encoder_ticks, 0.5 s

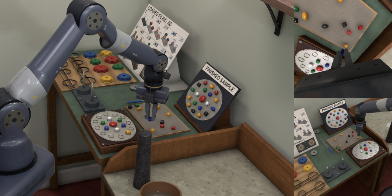R joints 31 51 70 0 59 -37, 520 -279 74, 0 0 -100, 9 -100 0, 12. Torso joints 505. Camera -943 -818 972, 83 32 -47, 39 -92 7
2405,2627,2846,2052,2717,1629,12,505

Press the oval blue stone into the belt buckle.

2417,2516,3056,2049,2625,1382,0,505
